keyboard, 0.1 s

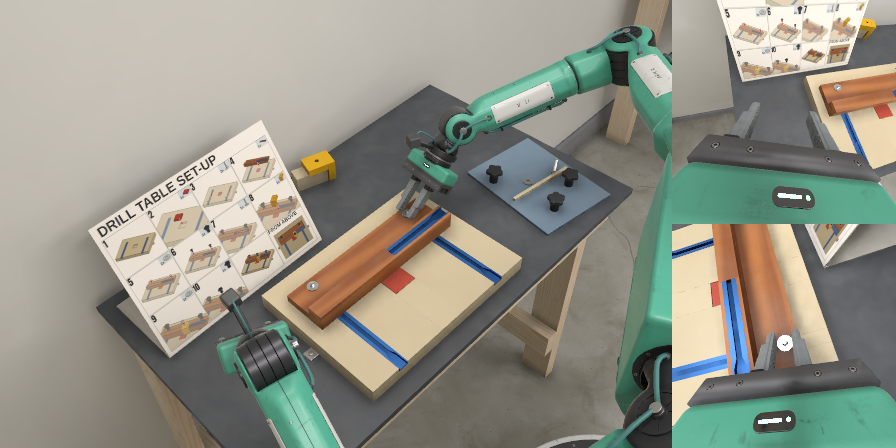R 77 1123 1116, -53 74 -41, -61 0 79, 23. L -219 994 707, -30 67 68, 92 2 38, 70. Base. Camera 2013, -5 72 69, 100 7 0

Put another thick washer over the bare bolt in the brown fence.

R> z15
